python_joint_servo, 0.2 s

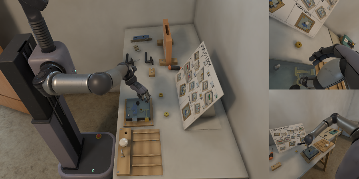R joints 107 23 57 114 61 86 -48, 478 -51 905, 6 -4 -100, 80 -60 7, 37, tips 12 14 104, 20 64 105, 6 64 105, -9 34 55. Torso joints 780. Base. Camera 525 -853 1778, -8 71 -70, 100 2 -9
arm.servo_j([1.867, 0.406, 1.000, 1.981, 1.060, 1.496, -0.844])
arm.gripper.move(0.037)
arm.move_thumb(0.012, 0.014, 0.104)
arm.move_index(0.020, 0.064, 0.105)
arm.move_middle(0.006, 0.064, 0.105)
arm.move_ring(-0.009, 0.034, 0.055)
torso.move(0.780)
base.move(0.000, 0.000, 0.000)

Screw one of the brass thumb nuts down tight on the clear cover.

arm.servo_j([1.885, 0.521, 0.939, 1.842, 0.972, 1.142, -1.284])
arm.gripper.move(0.038)
